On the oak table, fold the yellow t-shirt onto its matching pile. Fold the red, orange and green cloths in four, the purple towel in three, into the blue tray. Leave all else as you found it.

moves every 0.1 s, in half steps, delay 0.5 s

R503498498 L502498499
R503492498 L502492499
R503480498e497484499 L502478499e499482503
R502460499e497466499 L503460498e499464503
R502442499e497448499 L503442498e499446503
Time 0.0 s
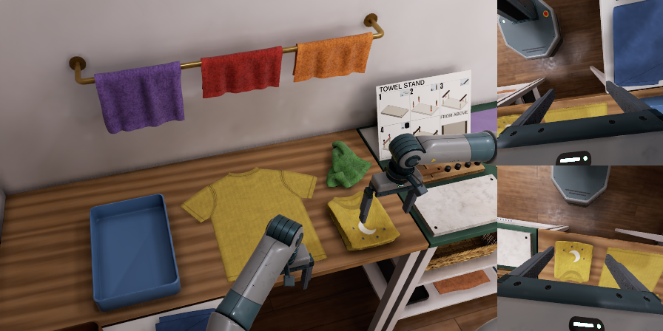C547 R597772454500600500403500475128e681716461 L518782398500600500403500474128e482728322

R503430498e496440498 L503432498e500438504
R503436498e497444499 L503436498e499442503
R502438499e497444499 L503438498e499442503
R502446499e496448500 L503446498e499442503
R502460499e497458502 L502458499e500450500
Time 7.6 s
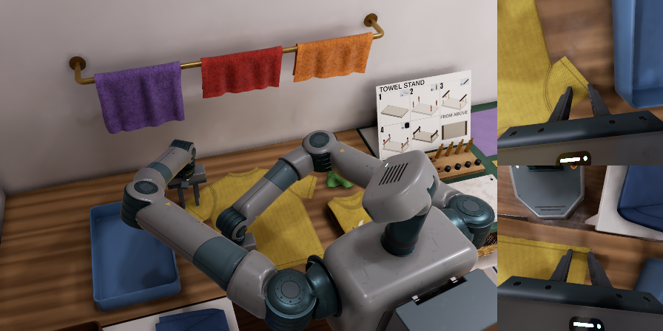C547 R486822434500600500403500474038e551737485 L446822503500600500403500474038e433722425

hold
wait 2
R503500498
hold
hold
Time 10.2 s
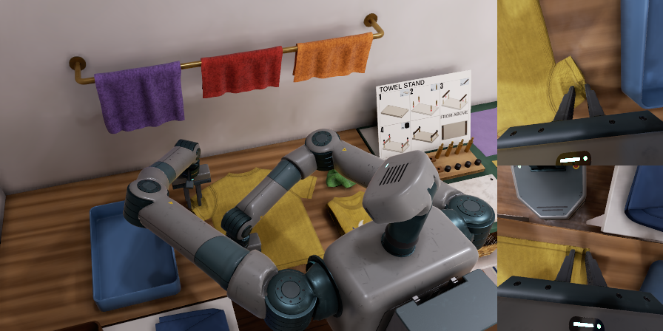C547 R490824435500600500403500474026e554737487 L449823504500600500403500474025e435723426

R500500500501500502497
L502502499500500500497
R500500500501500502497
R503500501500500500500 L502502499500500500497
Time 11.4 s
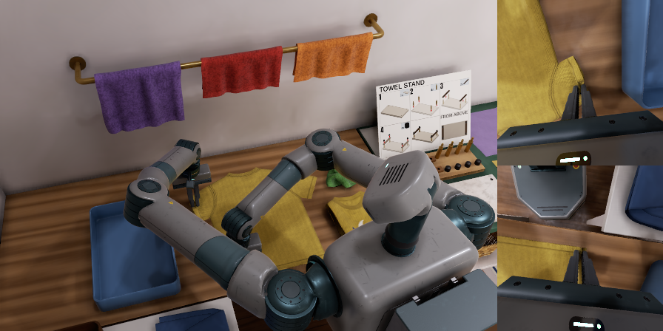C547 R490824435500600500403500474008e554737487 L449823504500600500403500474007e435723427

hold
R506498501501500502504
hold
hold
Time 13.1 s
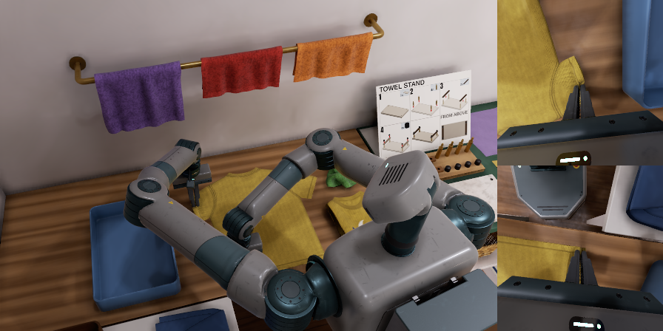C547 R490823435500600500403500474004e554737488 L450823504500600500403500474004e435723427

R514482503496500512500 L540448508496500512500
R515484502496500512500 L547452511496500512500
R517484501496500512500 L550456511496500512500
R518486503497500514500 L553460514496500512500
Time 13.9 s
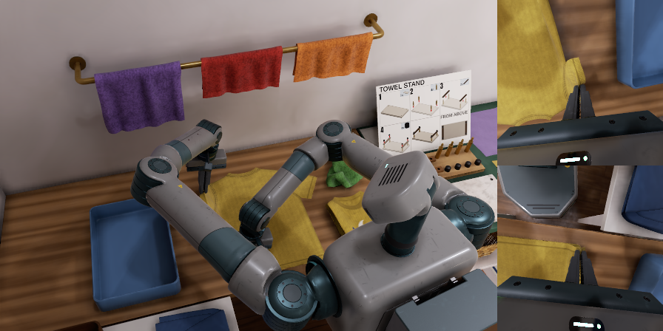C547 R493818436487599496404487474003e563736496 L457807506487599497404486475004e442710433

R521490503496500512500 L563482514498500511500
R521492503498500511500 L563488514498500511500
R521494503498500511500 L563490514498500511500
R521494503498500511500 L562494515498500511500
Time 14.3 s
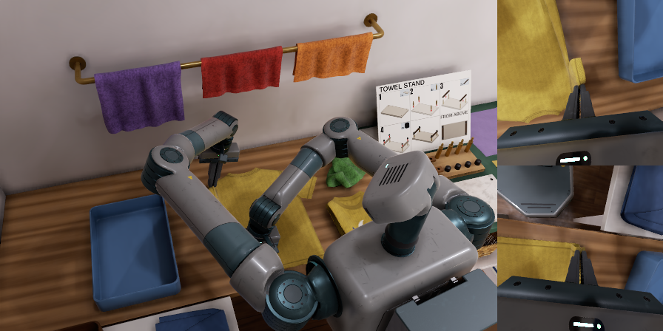C547 R495816436479598494406479475003e568736499 L467801509480598494406479475004e448706439

R521496503498500511500 L563498514498500511500
R521498503496500512500 L563502514498500511500
R519500504496500512500 L563508514498500511500e572512542
R519500504496500512500 L561512514496500512500
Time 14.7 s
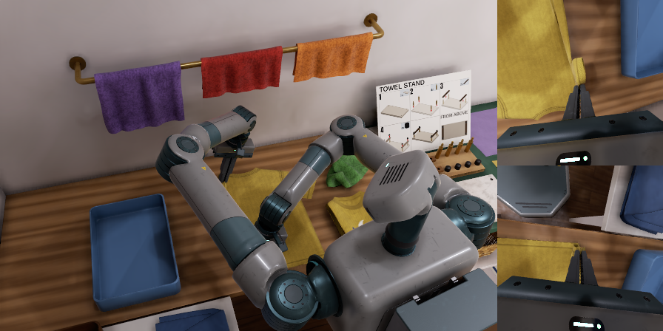C547 R498815437473596492407472475003e574737503 L476798511473596493407472475004e457703445

R519500504496500512500e544514517 L561516514497500514500
R518502503497500514500 L558520513499500513500
R517504501497500514500 L556524514499500513500
R515506502499500513500 L552530512499502513500
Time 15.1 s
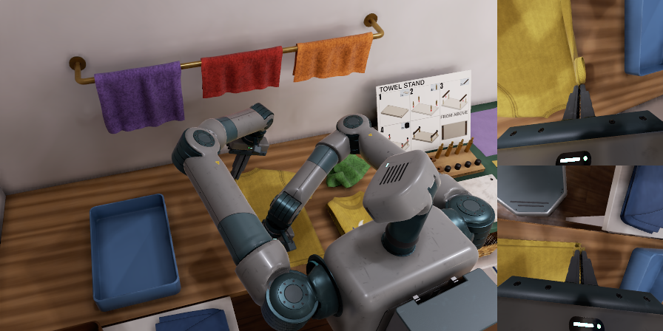C547 R501814438468594491409467475003e580739506 L485797514468594491409467476004e466704452

R515508502497500514500 L550536511497500514500
R514510503497500514500 L544542510497500514500
R513512501497500514500 L540546508497500514500
R510514501497500514500 L535550506497502514500
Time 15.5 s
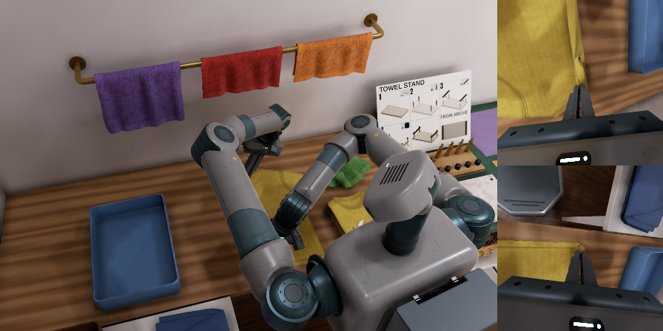C547 R504814439461591489412460476003e586741508 L495800517461592489412460476004e478706458

R509514499497500514500 L529552505497502514500e557572516
R506516498497500514500e534528502 L523556502497502514500e555578512
R504514500497500514500e543534501 L515556502499500513500e549580510
R502510499496500509500 L509540499499500510500e535560506
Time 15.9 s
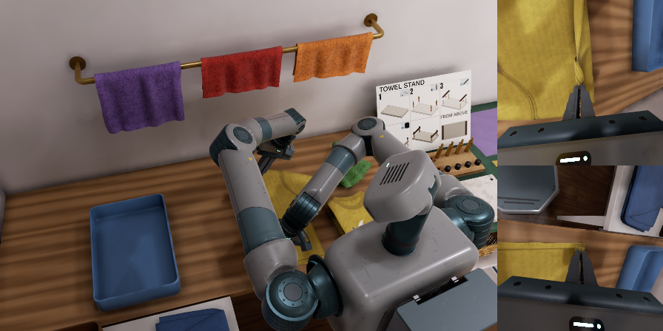C547 R507816439455588488415453477003e593746510 L503806519455588487415453477004e489712463

hold
hold
hold
hold
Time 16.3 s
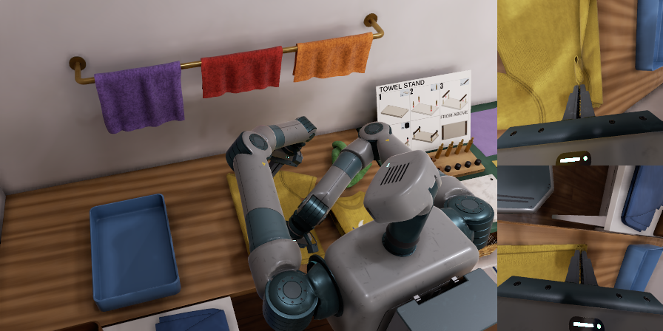C547 R508818440448584486419446478003e600752511 L508814520448584486418446479004e499722466

hold
hold
L498498497
R498500497 L496500498
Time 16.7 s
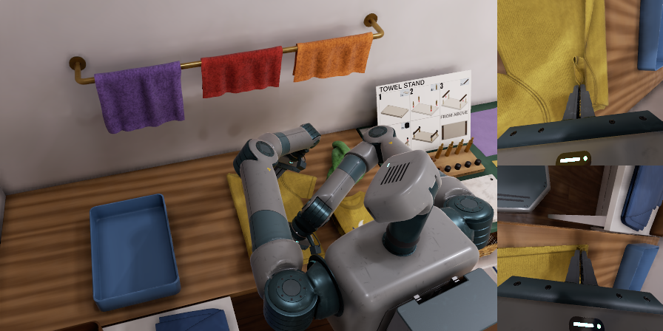C547 R509820440445582485421443479003e603755511 L509819520445582485421443479004e503728466

hold
hold
hold
hold
hold
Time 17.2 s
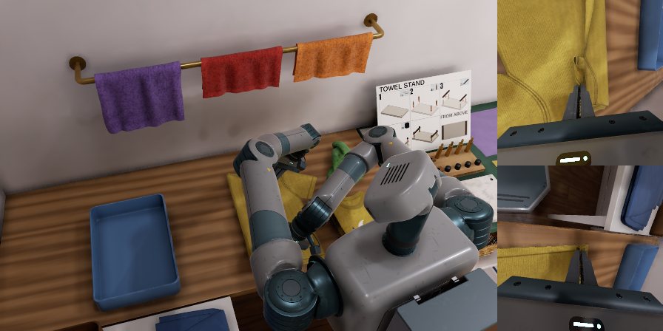C547 R508820440445582485421443479003e603755511 L509820520445582485421443479004e503728466

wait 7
R495496496500500500526 L494494494500500500526
R490492495 L491490494
R490492495 L490490495
hold
hold
hold
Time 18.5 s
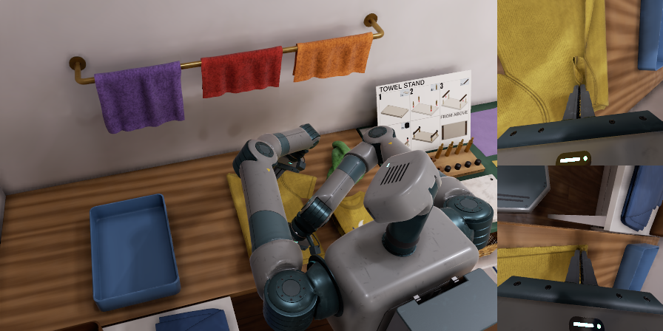C547 R508820440445582485421443479003e603755511 L509820520445582485421443479004e502728466

hold
R524472504502500496508 L524472504501500494508
R551450510504500491500 L550448511502500489500
R577440517506500480500 L577440517506500480500
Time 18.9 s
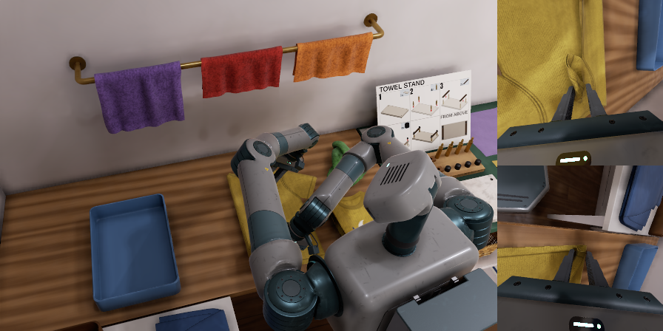C547 R507819439445582485421443479029e602755510 L508819520445582485421443479030e501728466

R592448522510500470500e513398525 L594446521508500471500e517470501
R600458524510500463500e506386520 L604456522510500463500e509476504
R603464525511500458500e503390517 L608464524510500460500e506482498
R606466525512500455500e500396512 L609466526511500458500e503488501
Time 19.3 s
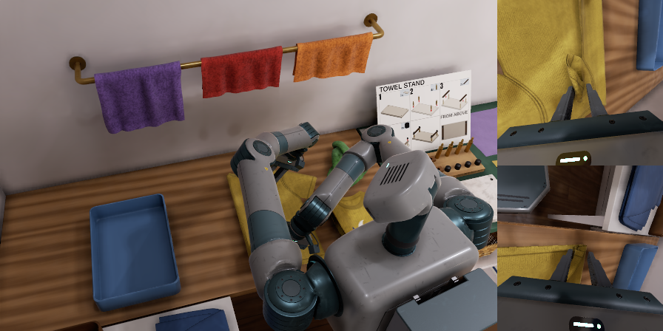C547 R508817440446583485420444479037e602754511 L509817520446583485420444479038e501727466

R603468525511500458500e502406506 L605468524512500459500
R577476517509500469500 L577474517510500470500
R546486509 L543484508505500482500
hold
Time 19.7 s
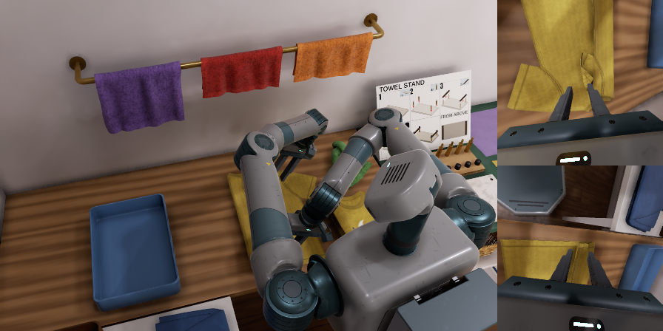C547 R523809444458590489413457477037e604740514 L524809524459591489412458477038e503722466

hold
L501498497
hold
hold
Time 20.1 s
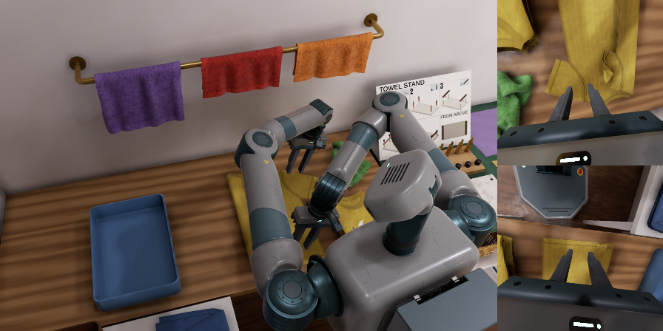C547 R537805447477597494406476475037e605725516 L539805528478597494406477475038e503719466

hold
R518512503502500492500 L518512503502500492500
R540526508505500485500 L536526508503500486500
R556538510504500481500 L551538510504500481500
R561542511506500480500 L555542512506500480500
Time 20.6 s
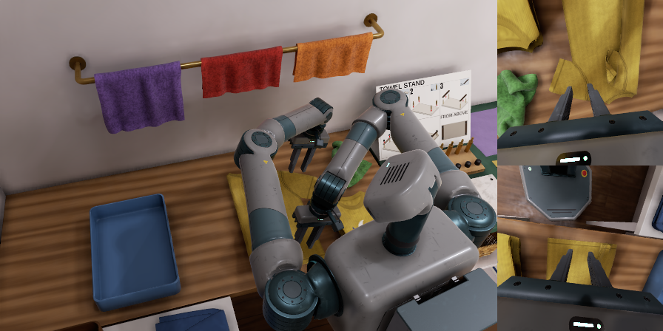C547 R539804448480598494406479475037e604723516 L540804528480598495405479475038e503719466

R562546513506500480500 L557544511506500480500
R557548511506500480500 L554546511506500480500
R546554509505500482500 L543554508505500482500
R532558506505500485500e494530499 L532558506505500485500
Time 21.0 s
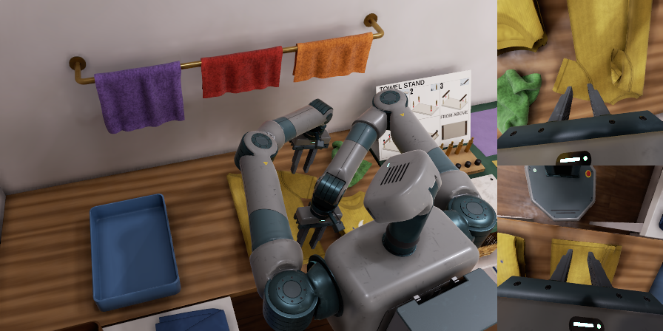C547 R542807449484599496405483475037e604723516 L544807529484599495405484475038e503721466

R517544501 L518546503
R509526499
hold
R501502497 L501500497
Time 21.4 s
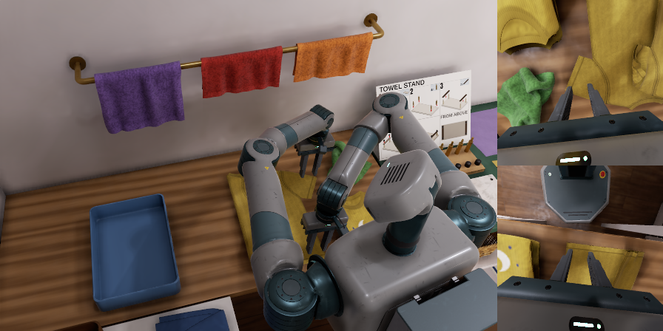C547 R552814451495600498403494475037e606726516 L553814531495600498403495475038e505727467

hold
hold
hold
hold
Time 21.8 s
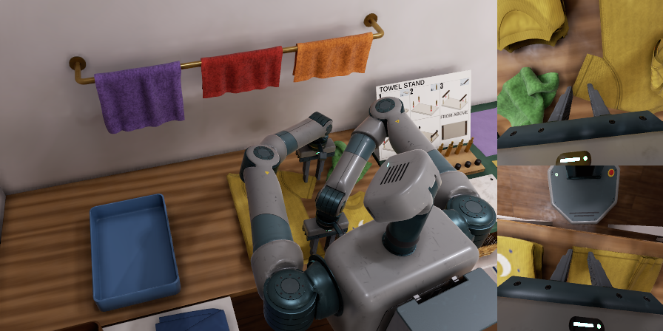C547 R555821452500600500403500475037e605730515 L556821532500600499403500475038e506734466

hold
R498498497
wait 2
R499502498 L499502498
R499504498 L501504497
R499508498 L501508497
R499508498 L500508496
R499510498 L498508497
R498510497 L498508497
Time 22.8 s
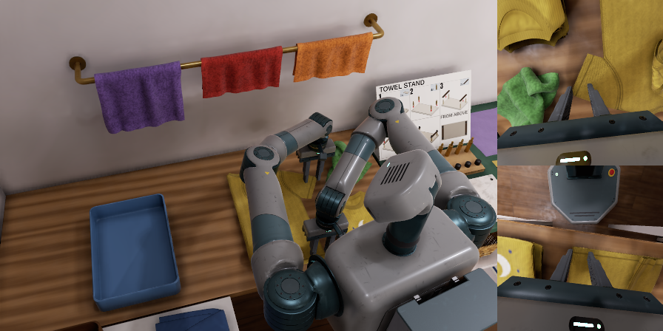C547 R555821451500600500403500475037e604731515 L556821532500600500403500475038e505734466

hold
hold
R501500497
hold
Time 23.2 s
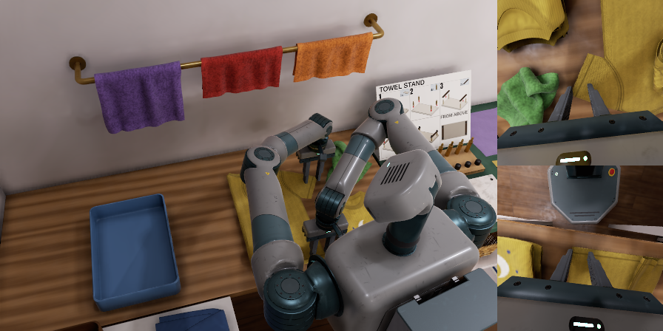C547 R555822452500600500403500475037e604732515 L556823532500600500403500475038e506735466

hold
R495500496500500500497 L495502496500500500497e503498501
R491500496500500500508 L490502495
R487500494500500500497 L487502494500500500497
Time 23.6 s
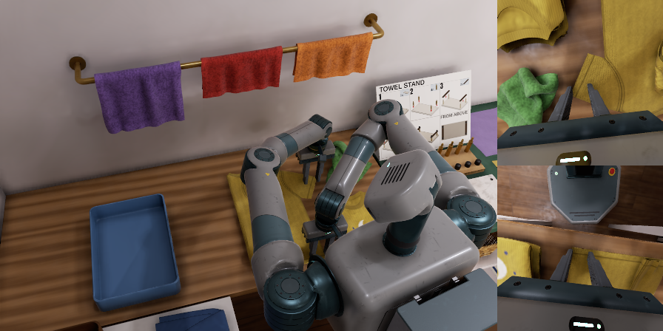C547 R555824451500600500403500475037e604733515 L556823532500600500403500475038e506735466

R485500495 L484502494
R484500494500500500497 L484502494500500500497
R485500495 L484502494
R490500495500500500497 L487502494500500500497
hold
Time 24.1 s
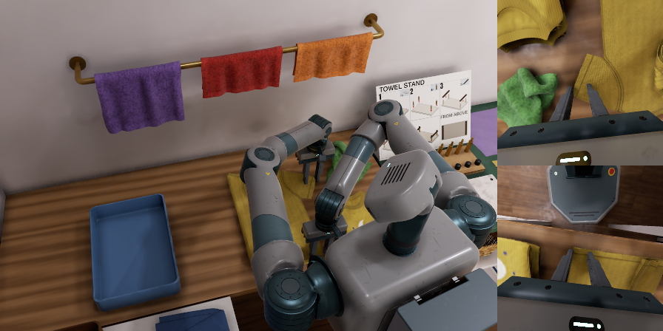C547 R554824451500600500403500475035e604733515 L555823532500600500403500475032e506735466

R498500497500500500497 L495502496500500500497
hold
R499500498502500499497 L498502497500500500497
hold
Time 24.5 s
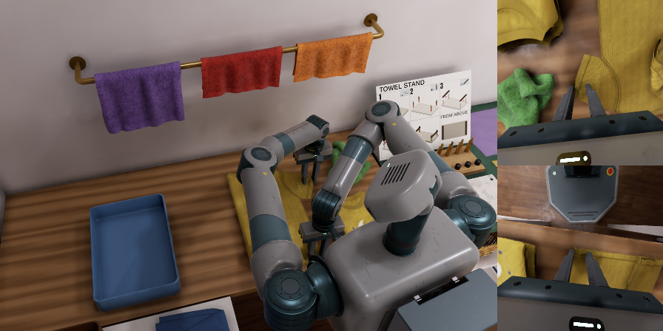C547 R552824451499600500403499475026e602733515 L553823532500600500403500475026e503734466

R499500498499500498497 L498502497500500500497
hold
R499500498500500500497 L499502498500500500497
hold
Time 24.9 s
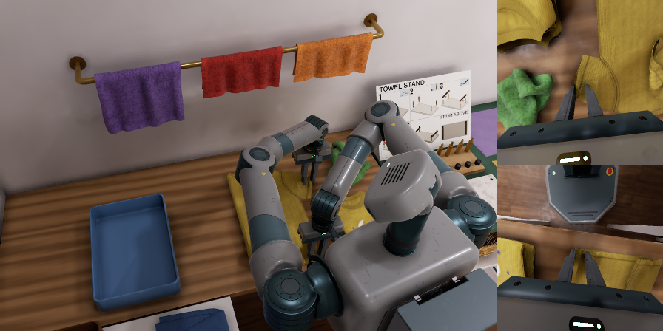C547 R551824450499600500403499475020e601733515 L553823531500600500403500475020e502734466

R501500497502500499497 L501502497500500500497
hold
R502500499500500500496 L500502496500500500497
R499500498 L498502497
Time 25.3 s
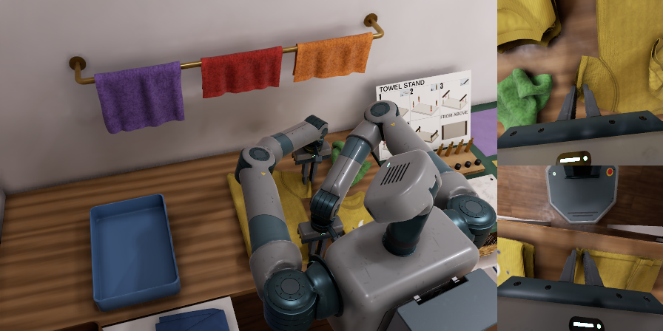C547 R551824450500600499403500475014e601733514 L552823531500600500403500475014e502734466

R496498498500500500497 L495500496500500500497
hold
hold
hold
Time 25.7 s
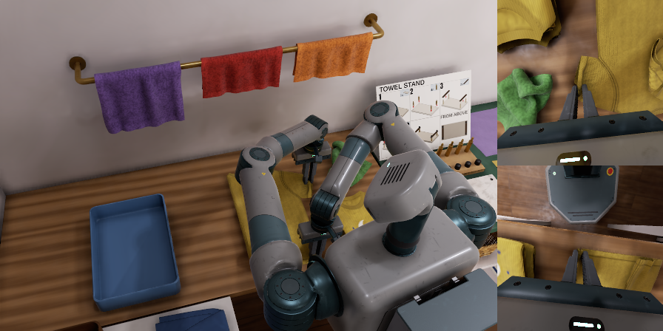C547 R551824450500600500403500475006e601733514 L552823531500600500403500475008e502734466

L498500497500500500497
R499500498500500500504
hold
L498500497500500500504
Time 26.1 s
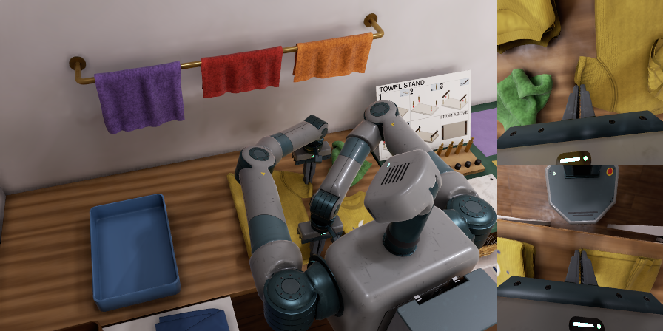C547 R551824450500600500403500475004e601733514 L552823531500600500403500475004e502734466

hold
hold
hold
hold
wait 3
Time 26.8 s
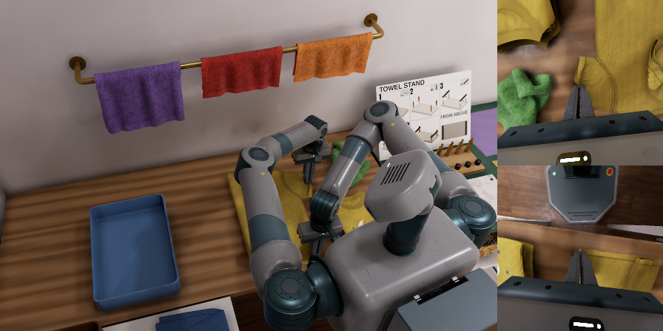C547 R551824450500600500403500475004e601733514 L552823531501600500403500475004e502734466

R501500497
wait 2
R499494498502498496500 L495480496502500496500
R498488497504498491500 L492458495504500491500
R495484496504500488500 L485442495505500485500
R495482496503500486500 L481434493505498482500
R492482495503500486500 L473436491505498482500
R492482495503500486500 L470440490504500483500e431476480
R492484495503500486500 L464444487504500483500e431478480
R492484495504500488500 L461446487504500483500e431478477
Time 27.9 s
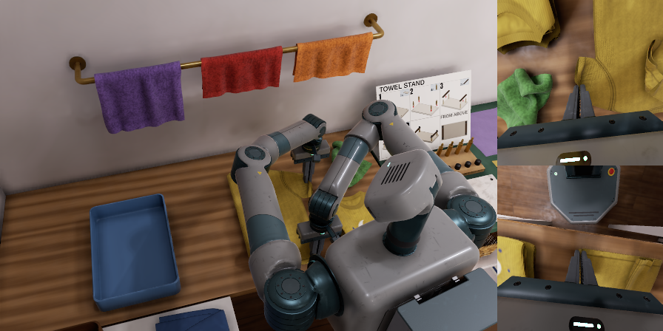C547 R551823450502600500403502474004e599732514 L552820531503600501403503475004e499733465

R490486495504500488500 L455450486504500483500
R488486496504500488500 L453454485504500483500
R488488496504500488500 L449460483504500483500
R487488494504500488500 L446466482504500483500
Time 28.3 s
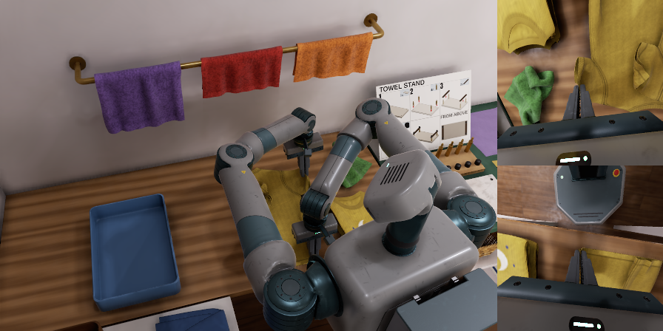C547 R550820450510599502404510474004e593729512 L547811530512599504404513474004e488728463

R487488494504500488500 L444470483504500483500
R487490494502500489500 L443474481503500486500
R487492494502500489500 L442478482503500486500
R487492494502500489500 L441482481503500486500
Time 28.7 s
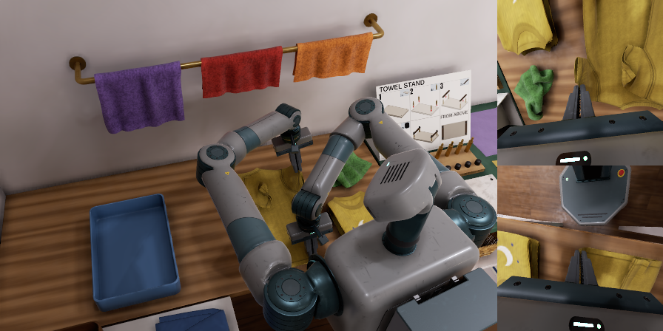C547 R548818450517599504405517475004e587727510 L540803528521598506406522475004e476725459

R487494494504500488500 L439488482503500486500
R487494494504500488500 L439492482504500483500e441518455
R487496494504500488500 L439498482504500483500
R487496494502500489500 L439502482505500485500
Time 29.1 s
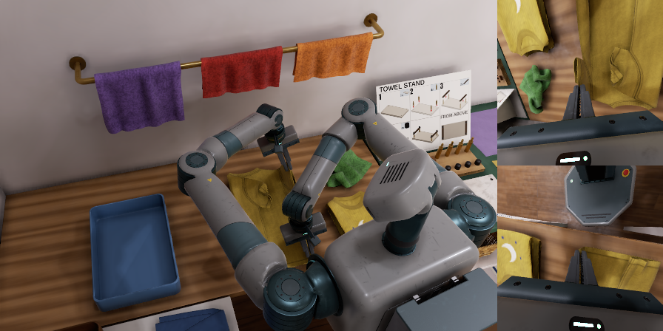C547 R546816449523597506406524475004e581725508 L531798526529595508408530475004e464725452

R487498494502500489500 L442506482505500485500
R487500494502500489500 L443512481505500485500
R488502496504500488500 L443520481504500483500
R488504496504500488500 L444524483504500483500
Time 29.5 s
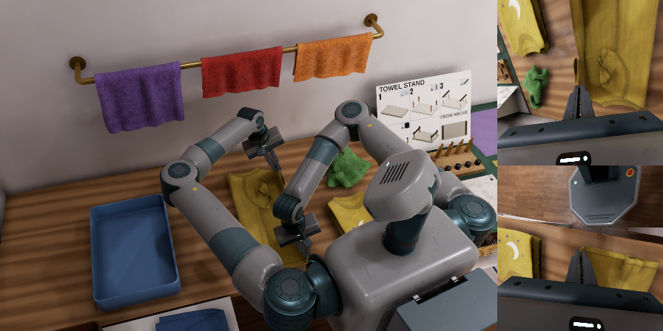C547 R543816448529595508408530476004e576725505 L521797523537593510411538476004e454727445

R490504495504500488500 L448530485504500483500
R491506496504500488500 L454534487504500483500
R493508497503500486500 L458540486505500485500
R493510497503500486500 L464546487505500485500
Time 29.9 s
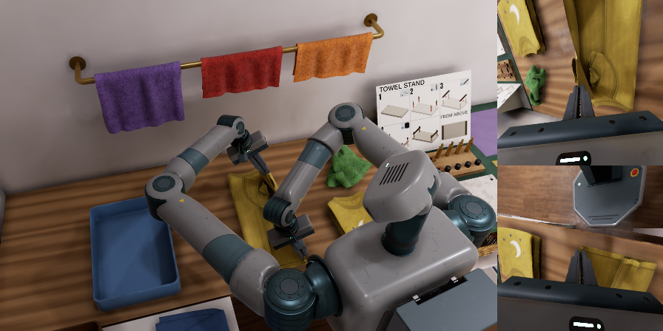C547 R541816448535593509410536476004e571725502 L512798520544589512414546477004e445731437

R493510497503500486500 L469550489506500484500e488552470
R495510496504500488500 L473554491505500482500e494552475
R498512497504500488500 L480558494505500482500
R499512498504498488500 L487556494504500483500
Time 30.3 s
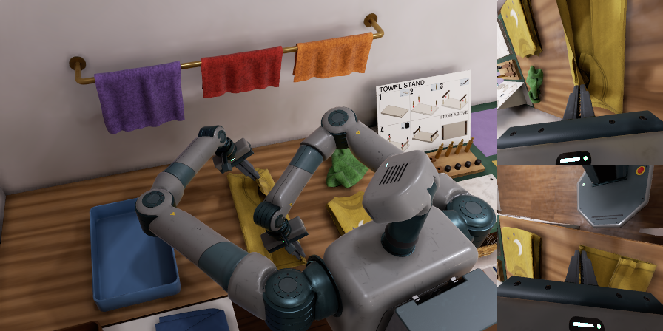C547 R539817447542590511413543477004e566726498 L503803518553584513419554478004e439738430

R502510499504500491500 L493542497
L498524497503498493500
hold
hold
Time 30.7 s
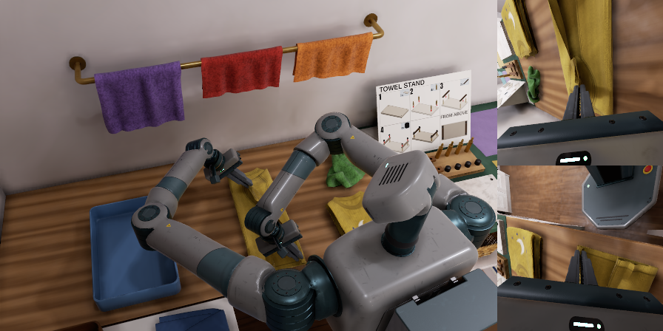C547 R537818447548587512416550478004e561728495 L498812517560578516424562480004e436746425

L502498499500500500500
hold
hold
hold
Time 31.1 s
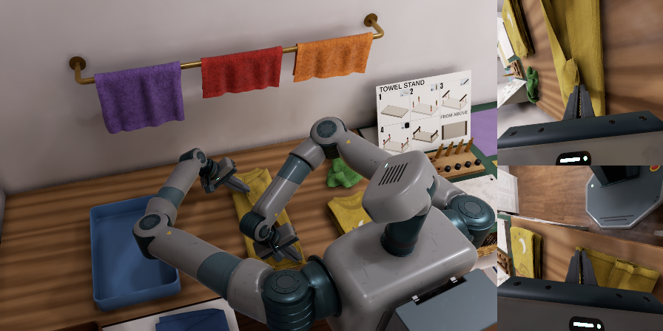C547 R537820447552584514419554479004e558730492 L496818516565574517428567481003e437753423

R502498499
R503498501 L504496500
L506496501
L506496501
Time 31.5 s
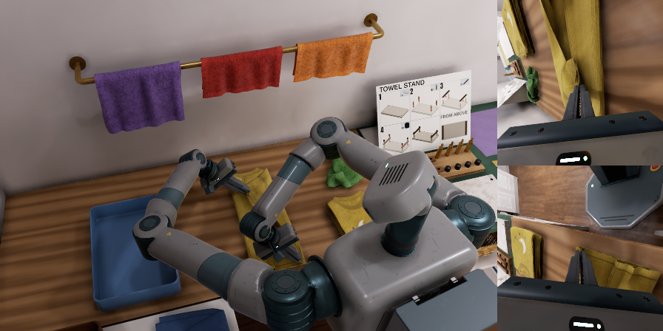C547 R537820447552584514419554479004e558731492 L496818516565574517428567481003e437754422

R504498500
hold
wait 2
R508494502500500500526 L509492499500500500527
R513492501 L513488501
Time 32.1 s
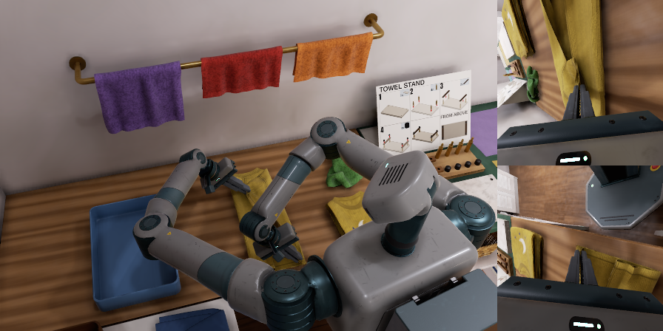C547 R537820447552584514419554479004e558730492 L496818516565574517428567481003e437753422

R513492501 L513488501
hold
R504496500
hold
hold
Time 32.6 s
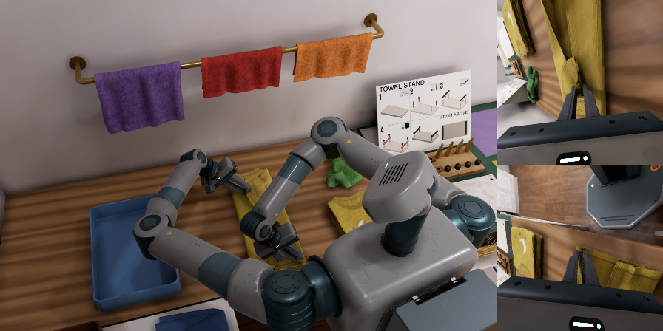C547 R538820447552584514419554479009e558730492 L497818517565574517428567481015e437753422

hold
R491498496498500511500e511492510 L493498497497500514500
R481498493493500523500e521484518 L484500494494500528500
R473498491491500534500e533486526 L476498492490500537500
R470498490490500537500e542490533 L472498489488500541500
R468496490489500538500e545492533 L468496490489500542500
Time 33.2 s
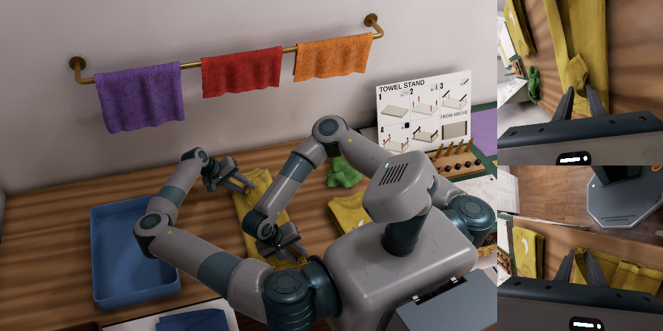C547 R539819447553584514419554479030e559730493 L498817517565574517428567481030e437753423

R465496489489500538500e543496530 L465498489489502542500
R459496488490500537500e538498526 L454498487490500544500
R454496487491500534500e533506522 L442500482487500544500
R447494484491500534500 L431500480487500544500
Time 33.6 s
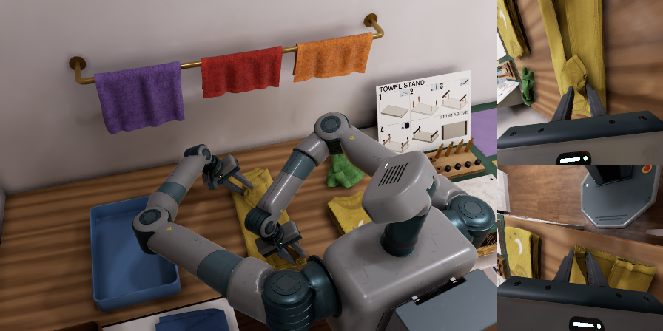C547 R536819447544589512414546477030e561728495 L496817516557581515422559479030e437748425

R449492483491500531500 L427498478489502542500
R464482487493506526500 L438484473493506533500
R483470492496512519500 L456468468498512523500
R502458499497518514500 L472452463499518513500
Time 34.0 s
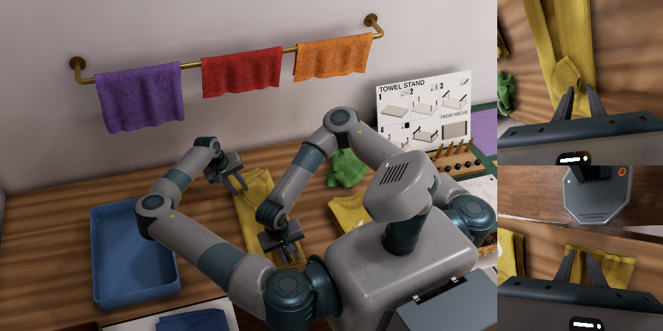C547 R531819445528596507407529475030e568727500 L491817515540591510412541477030e438739429

R513450501498522511500 L483442461502522506500
R518446503499524510500 L490438461502524503500e477460474
R524446504498526508500 L492438460501524502500
R523444502498526508500 L492438460501524502500
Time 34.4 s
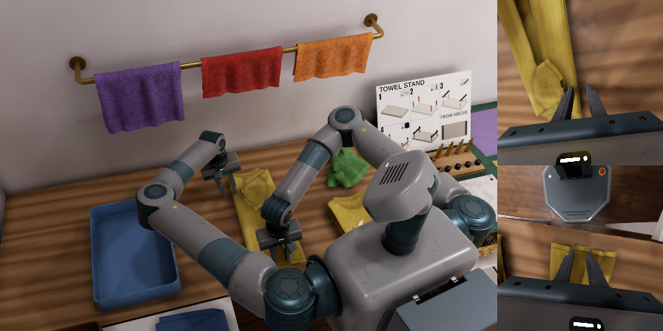C547 R522818443509600502404509475030e571728502 L479817512515599504404516476030e439732431

R522446505497524507500 L492440460500524500500
R517462501499516506500 L496456472
R511478502 L498474482500510500500
hold
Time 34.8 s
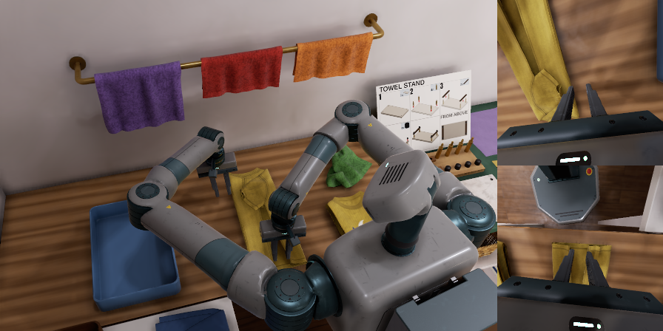C547 R523811443501600500401501486030e576724505 L475809506510599503402511486030e435726427

R503496501
hold
L502498499
hold
